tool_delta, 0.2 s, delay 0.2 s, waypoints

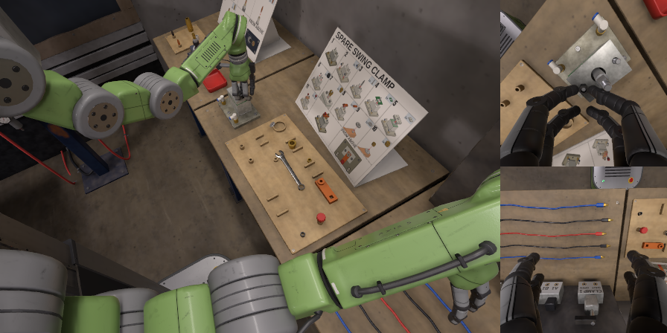R 233 548 119, 0 100 0, -46 0 89, 126, tips 18 -74 147, 18 74 147, -18 74 147, -18 -74 147. L -113 717 781, 0 100 0, 27 0 96, 13, tips 18 14 147, 18 -15 146, -18 -12 146, -18 12 146. Base. Camera 817, -11 83 54, 99 14 0

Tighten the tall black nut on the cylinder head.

R501499500500500500500 L508484500500500610487t500491496i500514495m500514494r500486494 B500500500
